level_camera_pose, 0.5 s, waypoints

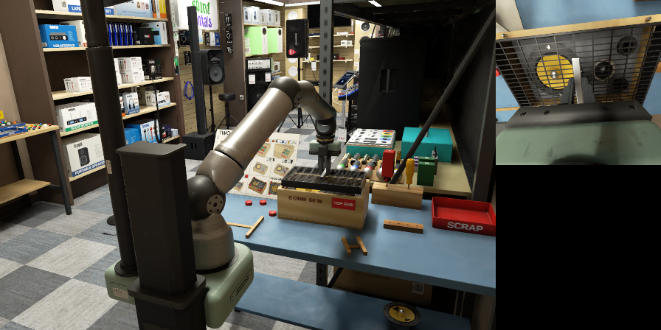R 275 481 1366, 0 100 0, 92 0 -39, 14. Base. Camera 655, -1 31 95, 100 4 0
R569620591500600500592500461014 B500500500

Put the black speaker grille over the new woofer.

R569623591500600500592500461000
